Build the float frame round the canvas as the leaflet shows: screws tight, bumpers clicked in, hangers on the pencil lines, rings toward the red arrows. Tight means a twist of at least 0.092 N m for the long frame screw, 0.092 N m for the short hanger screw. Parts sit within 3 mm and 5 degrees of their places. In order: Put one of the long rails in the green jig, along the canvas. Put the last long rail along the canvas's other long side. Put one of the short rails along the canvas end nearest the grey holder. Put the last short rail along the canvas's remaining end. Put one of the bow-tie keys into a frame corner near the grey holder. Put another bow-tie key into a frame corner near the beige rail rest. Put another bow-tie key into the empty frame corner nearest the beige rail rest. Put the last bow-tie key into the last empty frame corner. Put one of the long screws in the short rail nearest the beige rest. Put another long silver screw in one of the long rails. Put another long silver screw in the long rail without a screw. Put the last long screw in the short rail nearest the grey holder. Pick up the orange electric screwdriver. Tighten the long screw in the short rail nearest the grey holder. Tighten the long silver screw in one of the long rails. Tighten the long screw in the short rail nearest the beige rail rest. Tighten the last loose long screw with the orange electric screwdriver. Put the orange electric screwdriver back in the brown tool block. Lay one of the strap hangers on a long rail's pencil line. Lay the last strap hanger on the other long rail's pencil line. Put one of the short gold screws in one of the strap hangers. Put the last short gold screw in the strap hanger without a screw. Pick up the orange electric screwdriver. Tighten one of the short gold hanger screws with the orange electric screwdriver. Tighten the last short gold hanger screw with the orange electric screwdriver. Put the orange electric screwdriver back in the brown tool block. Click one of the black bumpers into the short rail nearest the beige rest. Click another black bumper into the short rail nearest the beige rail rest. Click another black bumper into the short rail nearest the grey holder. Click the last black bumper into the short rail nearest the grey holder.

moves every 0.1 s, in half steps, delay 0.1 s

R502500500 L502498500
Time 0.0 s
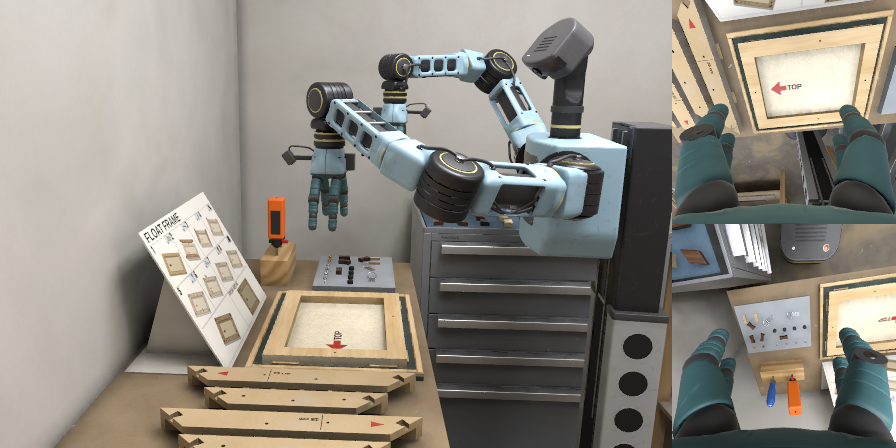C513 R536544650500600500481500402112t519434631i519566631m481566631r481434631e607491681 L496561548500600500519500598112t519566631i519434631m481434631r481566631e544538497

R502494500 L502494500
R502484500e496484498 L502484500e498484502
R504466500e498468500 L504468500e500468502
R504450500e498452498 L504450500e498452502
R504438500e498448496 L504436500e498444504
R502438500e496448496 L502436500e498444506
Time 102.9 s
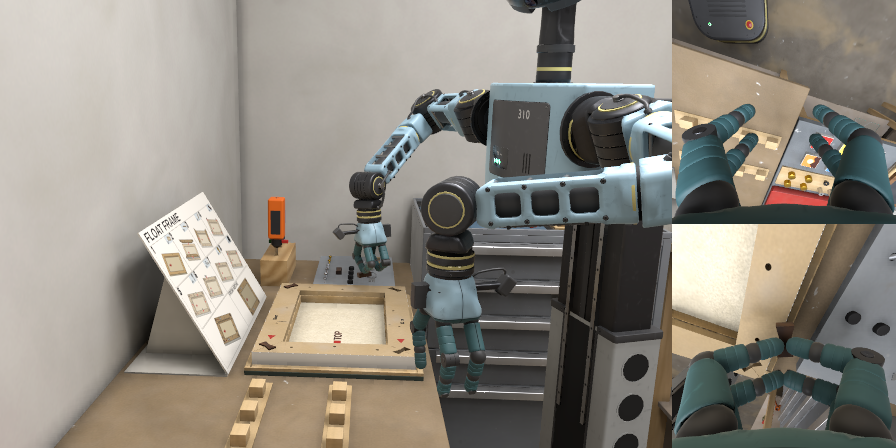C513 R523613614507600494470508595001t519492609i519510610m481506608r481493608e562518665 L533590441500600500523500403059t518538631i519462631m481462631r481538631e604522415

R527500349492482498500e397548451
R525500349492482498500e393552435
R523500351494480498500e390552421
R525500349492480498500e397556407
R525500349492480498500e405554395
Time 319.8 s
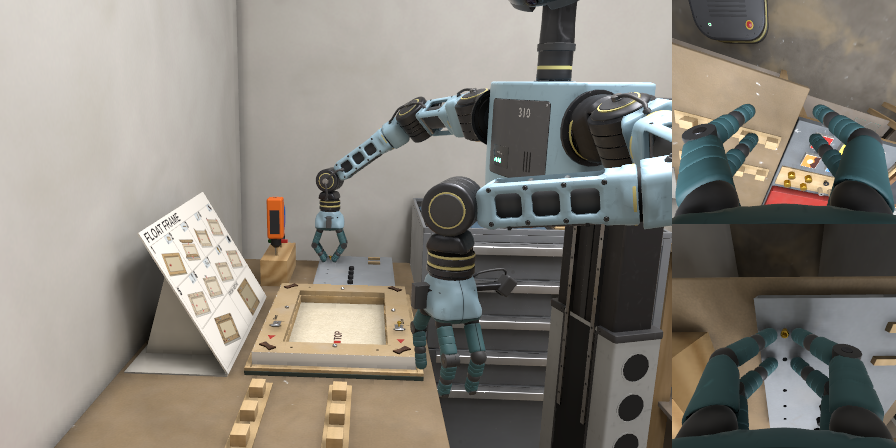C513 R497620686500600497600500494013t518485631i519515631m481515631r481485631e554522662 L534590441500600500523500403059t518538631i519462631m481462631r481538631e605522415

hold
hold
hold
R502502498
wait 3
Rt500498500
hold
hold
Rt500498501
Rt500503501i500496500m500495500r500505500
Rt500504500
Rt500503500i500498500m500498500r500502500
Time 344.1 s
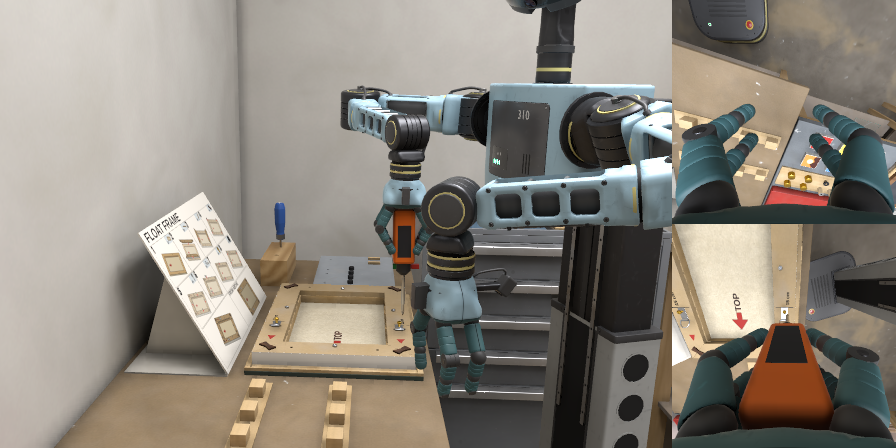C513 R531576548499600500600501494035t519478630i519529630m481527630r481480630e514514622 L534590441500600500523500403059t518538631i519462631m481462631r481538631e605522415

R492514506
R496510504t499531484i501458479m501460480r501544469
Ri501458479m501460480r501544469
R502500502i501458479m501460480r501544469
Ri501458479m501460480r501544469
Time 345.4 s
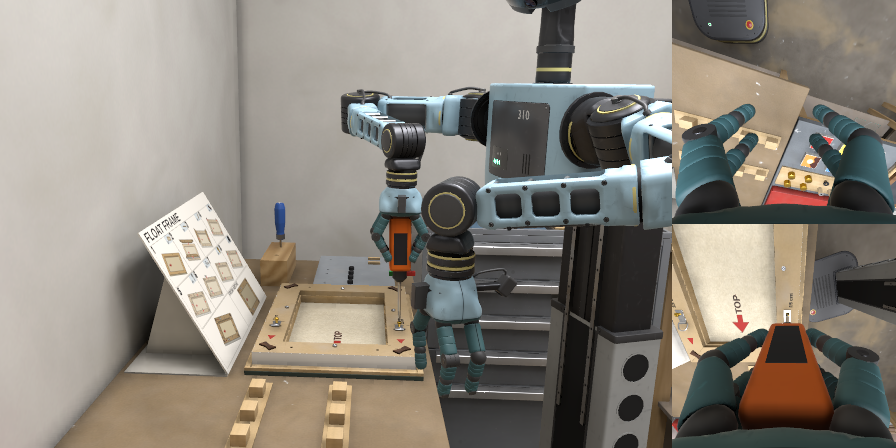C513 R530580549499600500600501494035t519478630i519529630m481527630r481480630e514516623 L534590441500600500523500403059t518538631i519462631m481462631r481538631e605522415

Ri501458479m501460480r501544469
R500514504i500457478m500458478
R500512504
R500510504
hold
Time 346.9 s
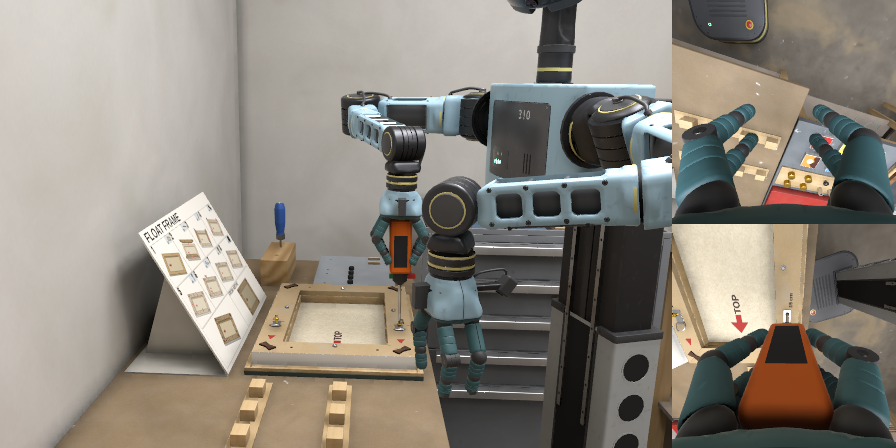C513 R530581548499600500600501494035t519478630i519529630m481527630r481480630e514517622 L534590441500600500523500403059t518538631i519462631m481462631r481538631e605522415

R502508504
R502508504
R502510504
hold
hold
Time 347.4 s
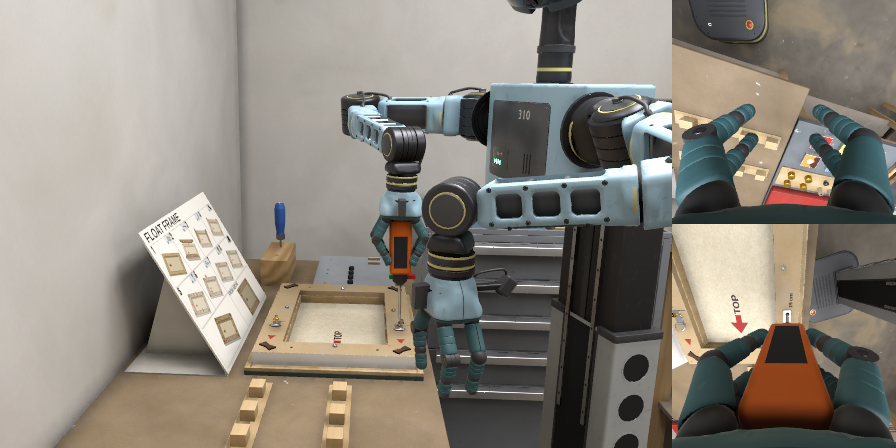C513 R530582548499600500600501494035t519478630i519529630m481527630r481480630e514517623 L534590441500600500523500403059t518538631i519462631m481462631r481538631e605522415

hold
hold
hold
R502508504
R502510502
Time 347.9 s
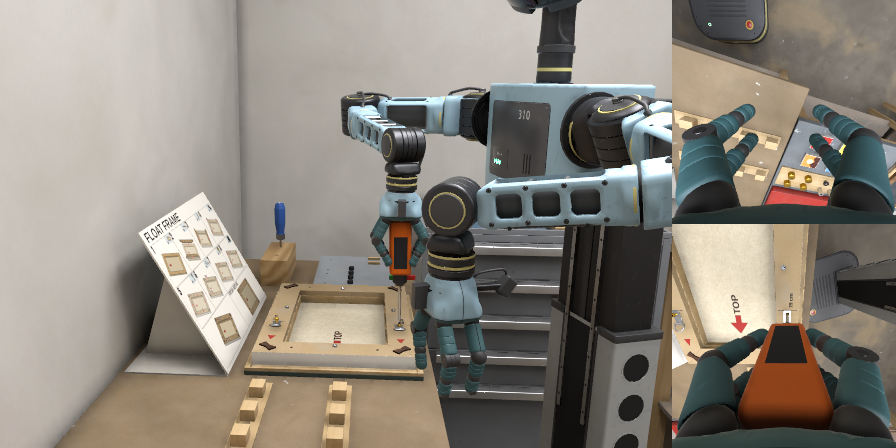C513 R530582548499600500600501494035t519478630i519529630m481527630r481480630e514517623 L534590441500600500523500403059t518538631i519462631m481462631r481538631e605522415

hold
hold
hold
hold
R502510502
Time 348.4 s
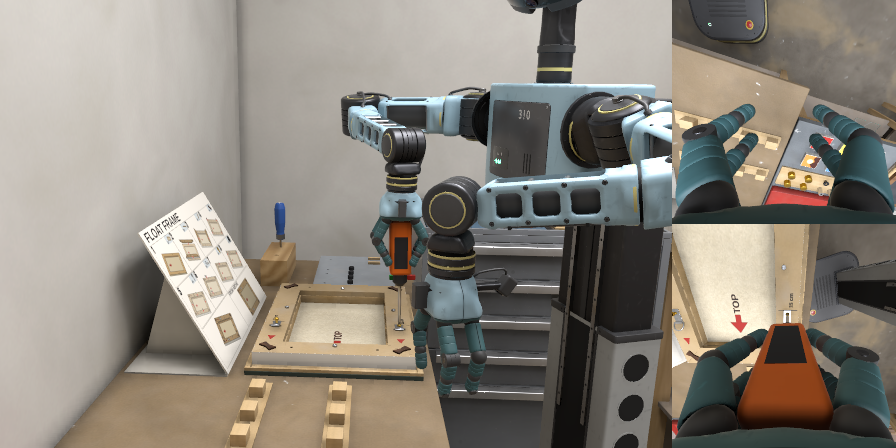C513 R530582549499600500600501495035t519477630i519528630m481527630r481480630e514517623 L534590441500600500523500403059t518538631i519462631m481462631r481538631e605522415

R502510502r500542471
hold
hold
hold
R502508504500496500500
R502506504500488500500
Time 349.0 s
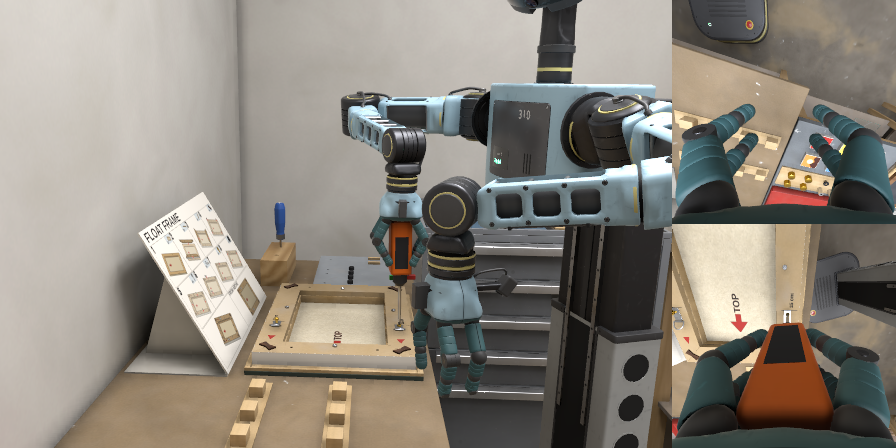C513 R530582548499600500600501496035t518477630i519528630m481527630r481481630e514517622 L534590441500600500523500403059t518538631i519462631m481462631r481538631e605522415

R500506502500482498500
R500504502500482498500
R502504502500486500500
hold
hold
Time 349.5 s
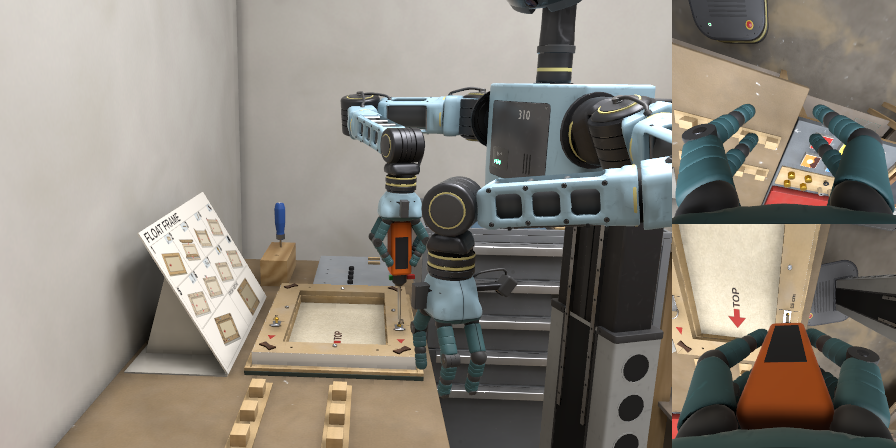C513 R530582548499600500600501508035t519477630i519528630m481527630r481480630e514517622 L534590441500600500523500403059t518538631i519462631m481462631r481538631e605522415

R504504504
hold
R502500504
R502484504
R494466504
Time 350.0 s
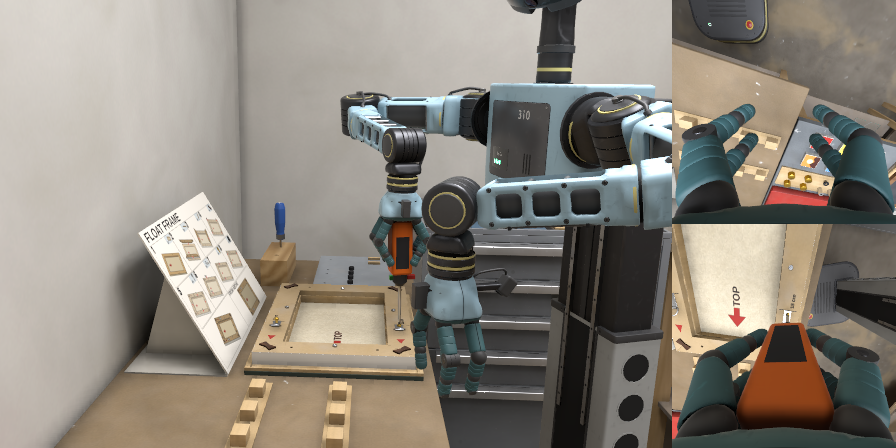C513 R530582548499600500600501509035t519477630i519528630m481527630r481480630e514517622 L534590441500600500523500403059t518538631i519462631m481462631r481538631e605522415

R460456504500504500500
R420458506500506500500
R384472508500508500500e507486512
R366484509500510502500e504488510
R356494509500510502500e498494496 Le496498500
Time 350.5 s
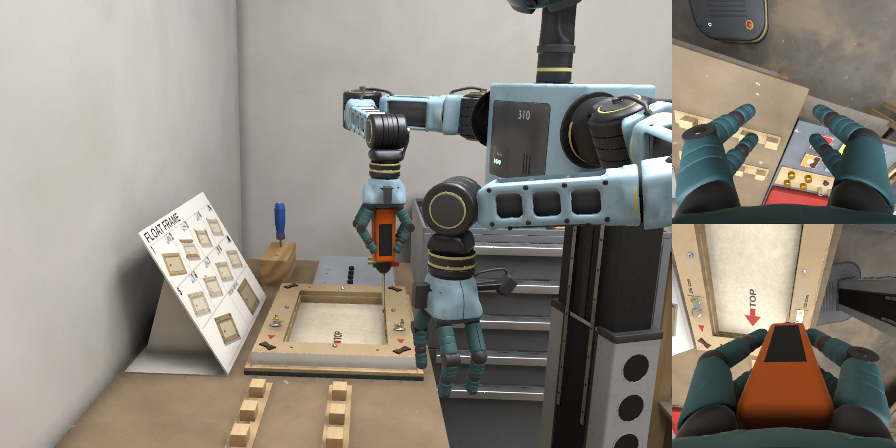C513 R519575549499600500600501506035t519477630i519528630m481527630r481480630e515514625 L534590441500600500523500403059t518538631i519462631m481462631r481538631e605522415

R354498509500510502500e495498488
R356496509500510504500 Le494492500
R356498509500510504500
R360498509500510504500
R370504508500510504500
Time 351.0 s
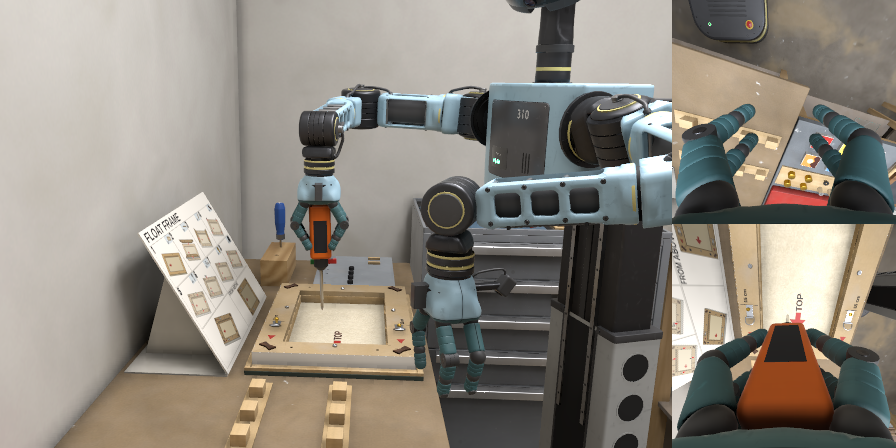C513 R484575551500600501600500498035t519477630i519528630m481527630r481480630e514513620 L533590441500600500523500403059t518538631i519462631m481462631r481538631e605521415

R408510506
R446516505
R480512505498502504500
R496506504
hold
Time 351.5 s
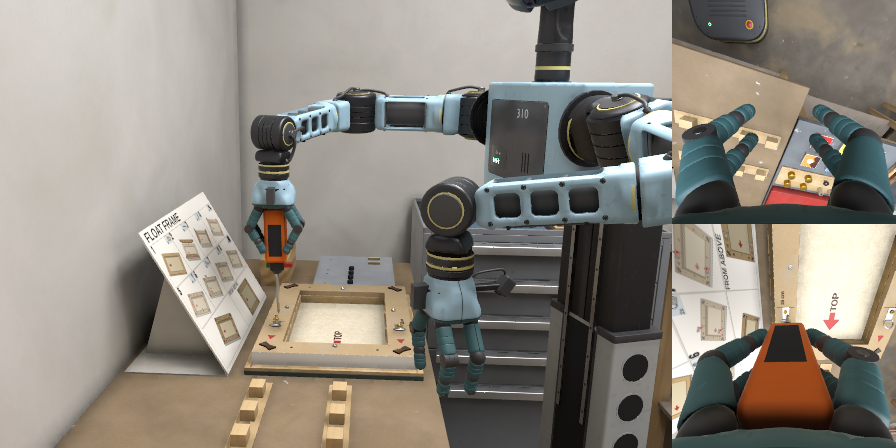C513 R468578552499600500600501494035t519477630i519528630m481527630r481480630e512515615 L533590441500600500523500403059t518538631i519462631m481462631r481538631e605521415

hold
R502498500500500502500
hold
hold
R504496502
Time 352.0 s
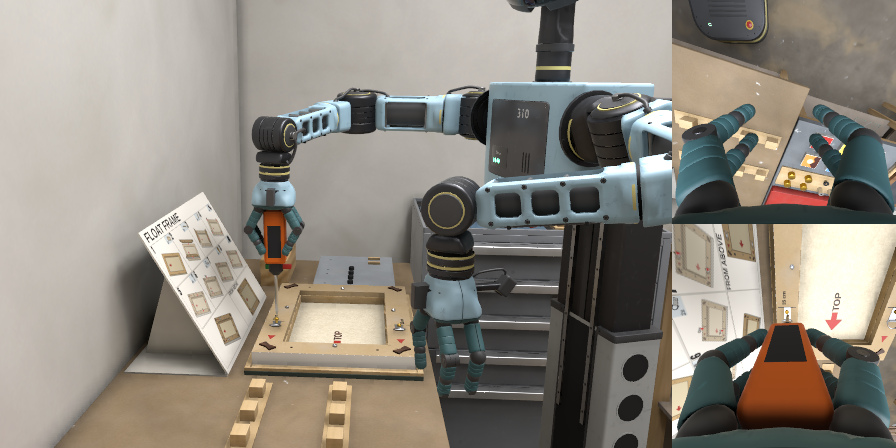C513 R468578552498600500600502494035t519477630i519528630m481527630r481480630e512515615 L533590441500600500523500403059t518538631i519462631m481462631r481538631e605521415

hold
hold
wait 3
R502500508
R501504512
R501506512
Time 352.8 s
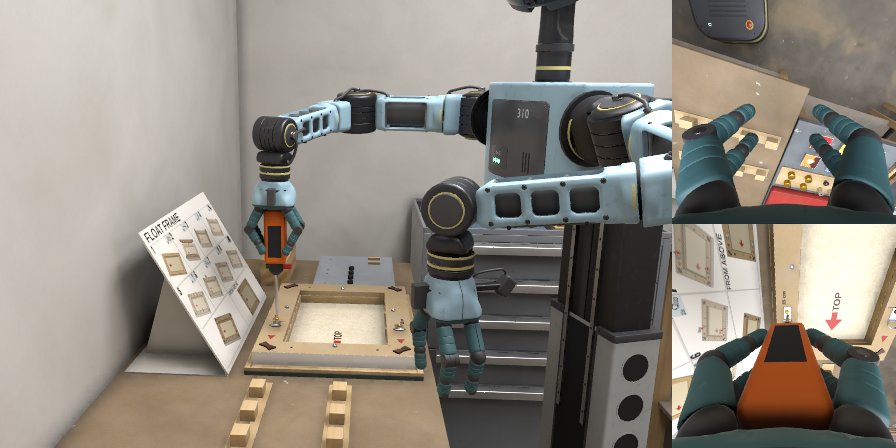C513 R468578552497600500600503494035t519477630i519528630m481527630r481480630e512515616 L533590441500600500523500403059t518538631i519462631m481462631r481538631e605521415

hold
R502500502
hold
hold
hold
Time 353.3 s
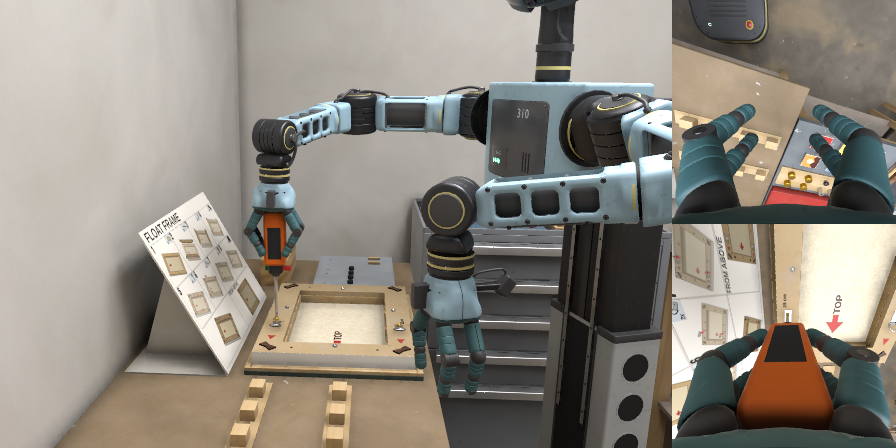C513 R468579553497600500600503494035t519477630i519528630m481527630r481480630e512515616 L533590441500600500523500403059t518538631i519462631m481462631r481538631e605521415

R502498502
R502506504
R502512504
R502518504
R502518502
R502520504
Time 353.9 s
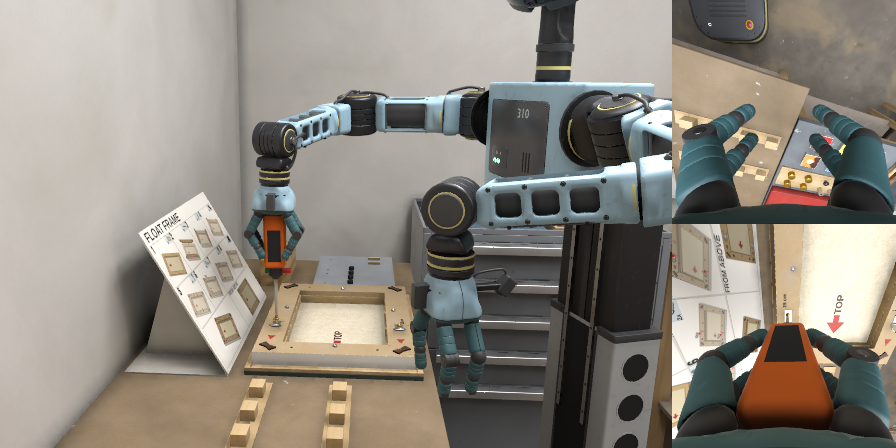C513 R468581553497600500600503494035t519477630i519528630m481527630r481480630e512516616 L534590441500600500523500403059t518538631i519462631m481462631r481538631e605521415

R502518504
R500516504
R500514504r500543470
hold
hold
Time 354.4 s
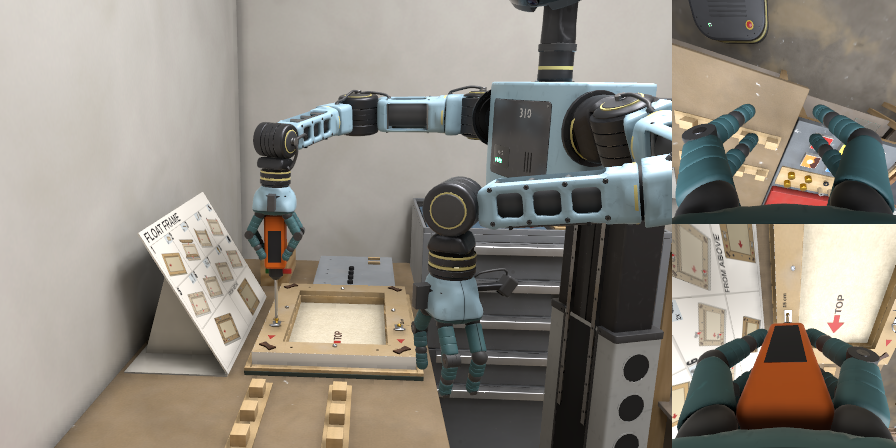C513 R468581553497600500600503494035t519477630i519528630m481526630r481480630e512516616 L534590441500600500523500403059t518538631i519462631m481462631r481538631e604521415

hold
hold
hold
R502512504
hold
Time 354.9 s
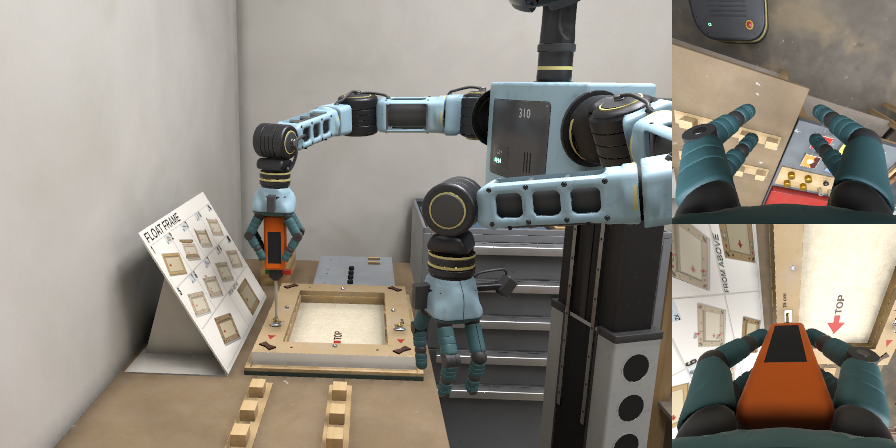C513 R468581553497600500600503494035t519477630i519528630m481526630r481480630e512516616 L534590441500600500523500403059t518538631i519462631m481462631r481538631e605521415

hold
hold
R500510504
hold
hold
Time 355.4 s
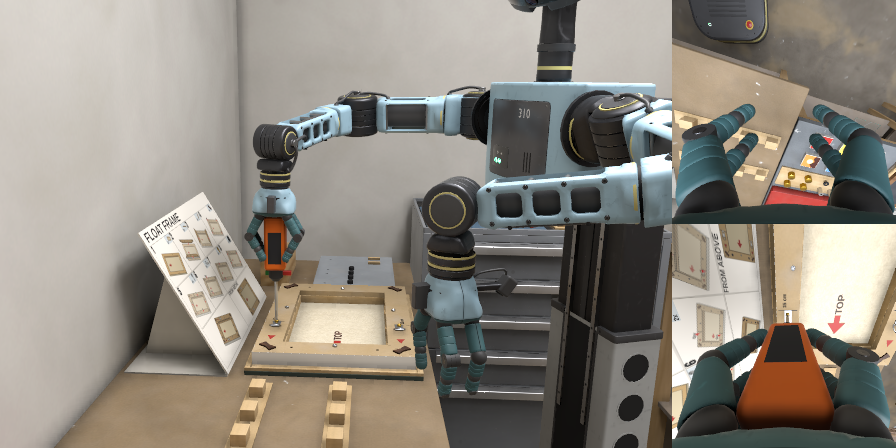C513 R468582553497600500600503494035t519477630i519528630m481526630r481480630e512517616 L534590441500600500523500403059t518538631i519462631m481462631r481538631e605521415

hold
R502510504
R502510504
R502512504
hold
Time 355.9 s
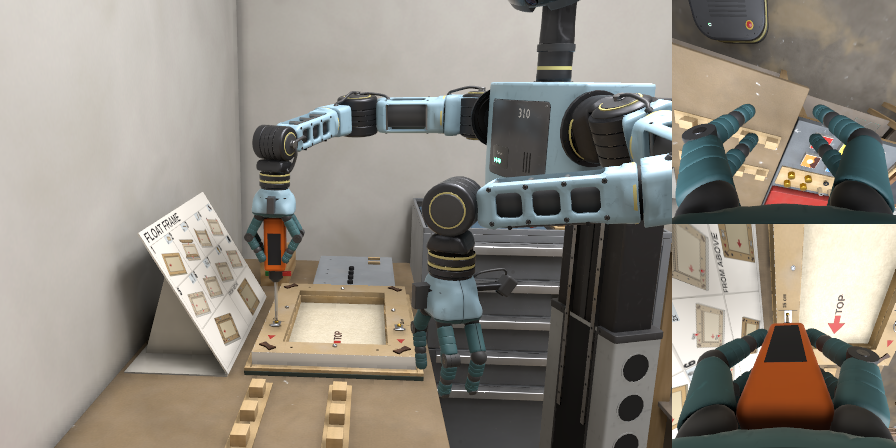C513 R468582553497600500600503494035t519477630i519528630m481526630r481480630e512517616 L534590441500600500523500403059t518538631i519462631m481462631r481538631e605521415

hold
hold
hold
R500512504
hold
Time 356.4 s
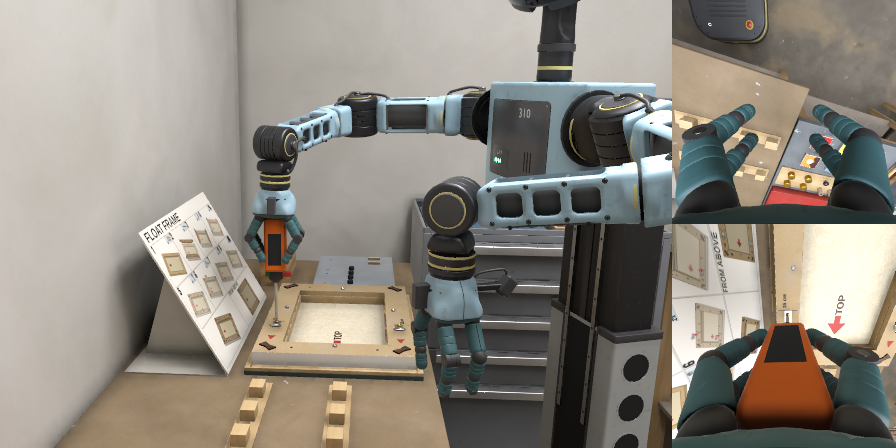C513 R468582553497600500600503494035t519477630i519528630m481527630r481481630e512517616 L534590441500600500523500403059t518538631i519462631m481462631r481538631e605521415

hold
R500514504
hold
hold
hold
